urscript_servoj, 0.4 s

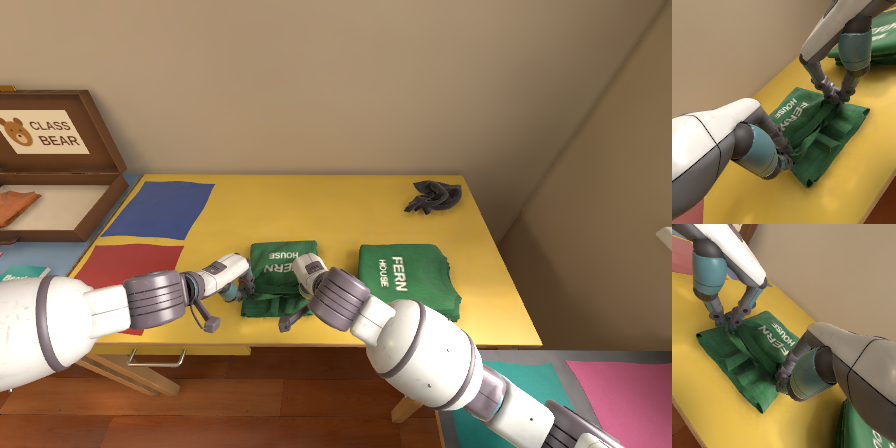R joints 43 24 -54 123 2 -77 40, 555 69 783, 13 5 -99, 92 37 14, 0, tips 21 48 154, 29 63 155, 6 63 155. L joints 69 71 -81 128 15 -43 63, 554 232 783, 13 -5 -99, -92 37 -14, 0, tips 21 -46 153, 31 -63 155, 6 -64 154. Torso joints 465. Base. Head 0 48. Camera 203 0 1422, 67 0 -74, 0 -100 0
servoj([0.7575, 0.4115, -0.9351, 2.1448, 0.0345, -1.3513, 0.7026]) # right
rq_move(255) # right
set_thumb([0.021, 0.048, 0.154]) # right
set_index([0.029, 0.063, 0.155]) # right
set_middle([0.006, 0.063, 0.155]) # right
servoj([1.2024, 1.2461, -1.4149, 2.2362, 0.2673, -0.7419, 1.0931]) # left
rq_move(255) # left
set_thumb([0.021, -0.046, 0.153]) # left
set_index([0.031, -0.063, 0.155]) # left
set_middle([0.006, -0.064, 0.154]) # left
set_torso([0.465])
set_base([0.000, 0.000, 0.0000])
set_head([0.0015, 0.8374])

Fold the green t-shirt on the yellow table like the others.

servoj([0.7550, 0.4123, -0.9358, 2.1496, 0.0298, -1.3523, 0.7031]) # right
set_thumb([0.025, 0.080, 0.140]) # right
set_index([0.029, 0.043, 0.145]) # right
set_middle([0.006, 0.053, 0.149]) # right
servoj([1.2003, 1.2507, -1.4148, 2.2404, 0.2665, -0.7422, 1.0940]) # left
set_thumb([0.025, -0.078, 0.140]) # left
set_index([0.028, -0.041, 0.145]) # left
set_middle([0.007, -0.054, 0.149]) # left
set_base([0.000, 0.000, -0.0002])
set_head([0.0038, 0.8374])
